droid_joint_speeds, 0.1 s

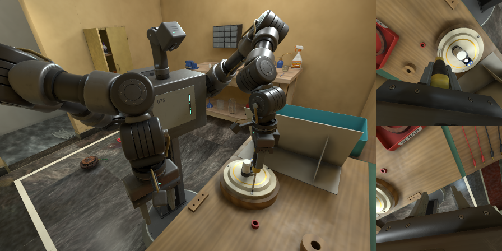R joints 135 33 -126 111 -69 31 -18, 491 -271 247, 1 0 -100, 0 -100 0, 56. L joints 133 4 -127 98 -51 37 -134, 515 76 230, 0 0 -100, -69 72 0, 29. Torso joints 689. Base. Camera 783 -356 634, -74 47 -48, 57 82 -7

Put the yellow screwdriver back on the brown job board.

[-0.01, -0.01, 0.00, -0.02, 0.00, 0.00, -0.01, 0.49, -0.01, 0.00, -0.01, -0.02, 0.00, 0.00, -0.01, 1.00, 0.000, 0.000, 0.000, 0.00]
